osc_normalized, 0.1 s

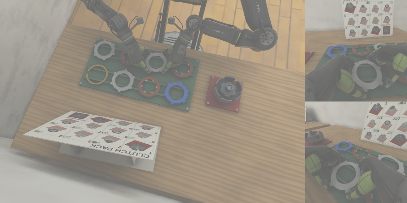R 420 -79 14, -14 56 -82, 97 24 0, 66, tips 14 -7 124, 15 104 124, 6 44 74, -10 40 66, -21 39 59. L 406 -9 13, 13 -56 -82, -98 -22 -1, 67, tips 14 9 124, 15 -102 125, 6 -44 75, -10 -40 66, -21 -39 60. Base. Camera 873 87 881, -29 -11 -95, -25 97 -3

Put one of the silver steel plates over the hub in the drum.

[0.000, 0.000, 0.000, 0.000, 0.000, 0.000, -0.07, 0.000, 0.000, 0.000, 0.000, 0.000, 0.000, 0.000, 0.000, 0.000, 0.000, 0.000, 0.000, 0.000, 0.000, 0.000, -0.001, -0.003, 0.001, 0.000, 0.000, 0.000, -0.08, 0.000, 0.000, 0.000, -0.001, 0.007, 0.000, 0.000, 0.000, 0.000, 0.000, 0.000, 0.000, 0.000, 0.000, 0.000, 0.000, 0.000, 0.000]
